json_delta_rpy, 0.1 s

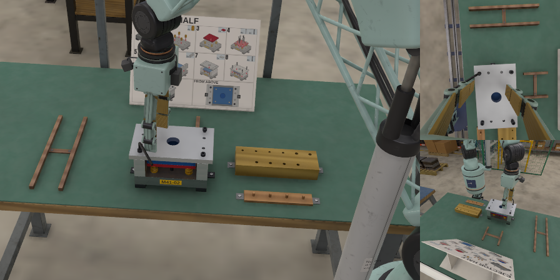R 623 490 163, 1 1 -100, 94 -35 1, 96. Base. Camera -533 552 1069, 77 -14 -63, -14 -99 5

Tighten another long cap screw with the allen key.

{"arm": {"position": {"x": -0.3, "y": 14.4, "z": 0.4}, "rotation": {"roll": -0.1, "pitch": 0.1, "yaw": 0.6}}}
